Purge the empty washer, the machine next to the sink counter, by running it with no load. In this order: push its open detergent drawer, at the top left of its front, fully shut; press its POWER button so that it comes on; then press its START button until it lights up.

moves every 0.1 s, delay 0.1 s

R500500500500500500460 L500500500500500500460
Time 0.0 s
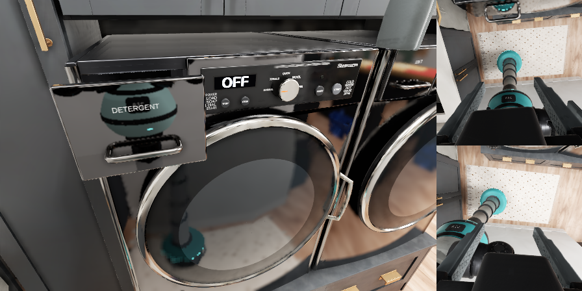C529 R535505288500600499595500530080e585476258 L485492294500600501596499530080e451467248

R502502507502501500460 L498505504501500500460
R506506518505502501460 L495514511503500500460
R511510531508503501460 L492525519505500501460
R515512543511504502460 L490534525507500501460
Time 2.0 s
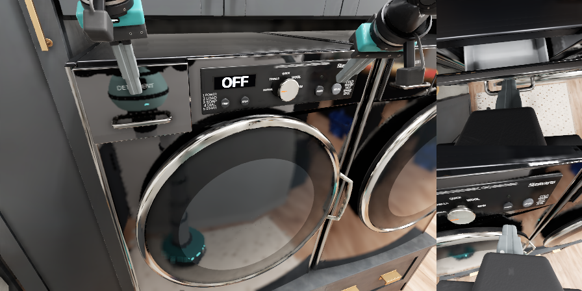C529 R569532381502564577600499498000e601504277 L462529360495589545596492526000e438485270

R505506520507502501500 L494500520504500501500
R502502508 L496500514503500501500
L498500508502500500500
hold
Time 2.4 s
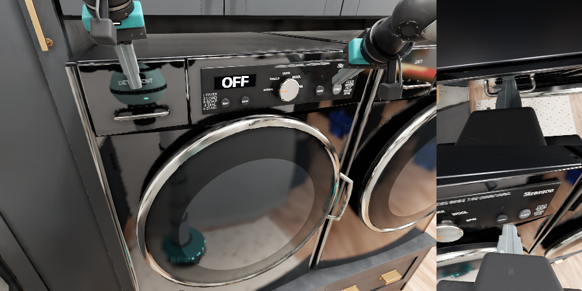C529 R571535389503557582600500496000e600506280 L460529367494587549596493525000e442490276

L498500505
hold
hold
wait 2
R499501504
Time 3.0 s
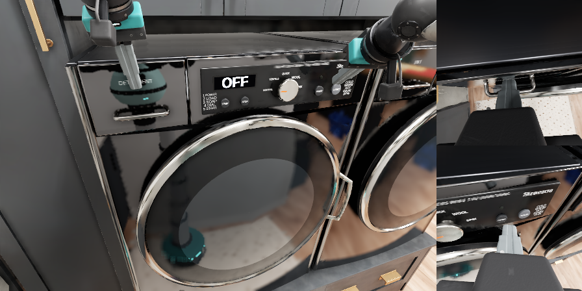C529 R571535389503557582600500496000e600506280 L460529367494587549596492525000e441490276

R499501505
hold
hold
R499512509 L501497496
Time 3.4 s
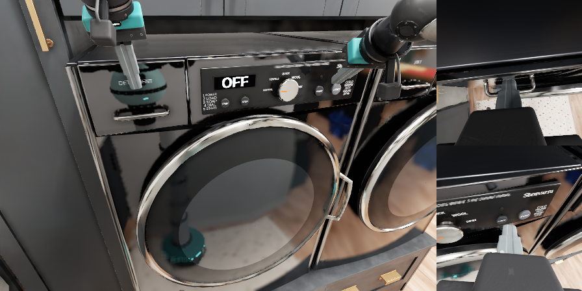C529 R571535389503557582600500496000e599505281 L460529367494587549596492525000e441490276

R498522515 L504493486501500500540
R497524517 L509490472500500500540
R497519516 L512487462500500500540e489475471
R497513513 L513486458500500500540e491475468
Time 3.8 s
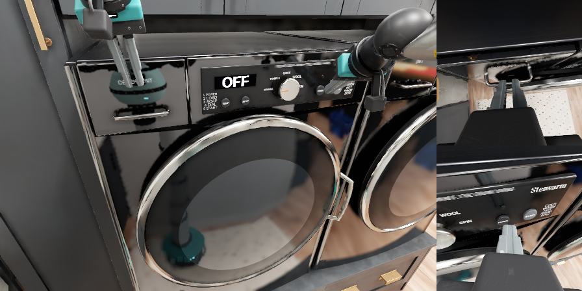C529 R570543395504558582600500496000e597505284 L463526358494586550596492525013e438485269

R497507512500501500500 L512487461500500500540
R497502511 L510490470499500500540
R497501509 L507493479499500500540
R497501508 L503497490499500500535
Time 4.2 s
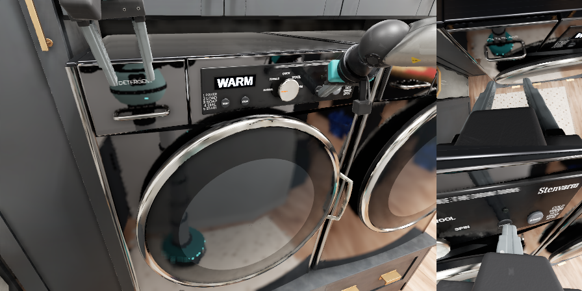C529 R569546400505558581600500494000e593504289 L467521344494586551596492525049e435476258

L500500499
hold
hold
hold
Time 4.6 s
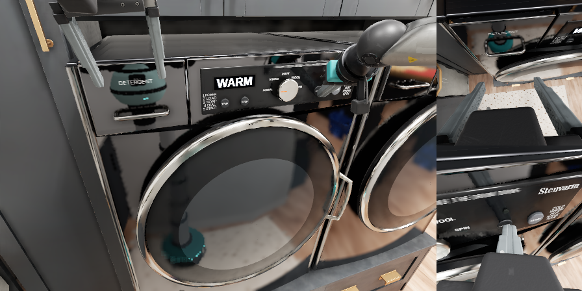C529 R569546400505558581600500494000e592504290 L467520342494586550596492525079e434475257

hold
L499502504
L499502506
L499502506
L499502505
hold
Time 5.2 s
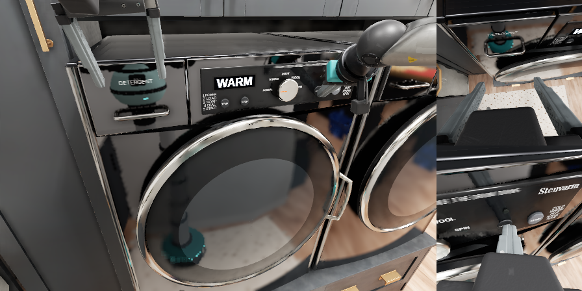C529 R569546400505558581600500494000e592504290 L467520343494586550596492525079e434475257

hold
R498501506
R500501500
R505501493
R513501491
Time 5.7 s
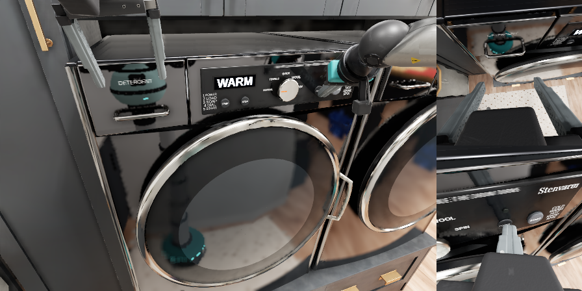C529 R569546399504558582600500495000e593504288 L467521343494586550596492525079e435475257

R522500494e514513491
R525499502
R525501510
R517501515
